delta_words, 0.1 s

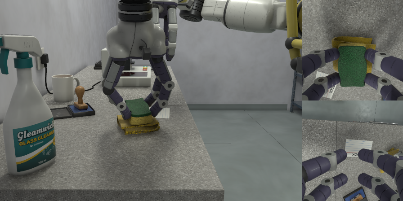R 38 99 1106, 1 94 -34, 8 -34 -94, 22, tips 29 -24 235, 29 24 234, -29 24 235, -29 -24 234. L -38 220 837, 0 98 21, -97 6 -25, 49, tips 29 36 235, 29 -39 235, -29 -38 235, -29 38 235. Camera 291, 0 24 97, 100 0 0

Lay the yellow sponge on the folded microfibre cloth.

R right 0 close 1t500500500i500500501m500500500r500500500 L down 11 away 1 tipaway 1 close 15t500498499i500503499m500504499r500497499
